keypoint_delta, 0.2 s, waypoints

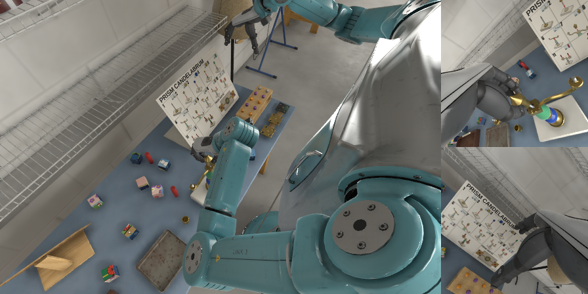R 62 459 741, 0 100 0, -85 0 52, 96, tips 15 -12 123, 21 106 124, 4 106 125. L -58 625 375, 0 100 0, 94 0 -33, 20, tips 15 -28 124, 24 -63 125, 6 -63 125. Base. Camera 875, -2 83 56, 100 3 0

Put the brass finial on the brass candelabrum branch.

R500500499 L502503502485501506514501496t502485496i499508498m500506498 B500500500
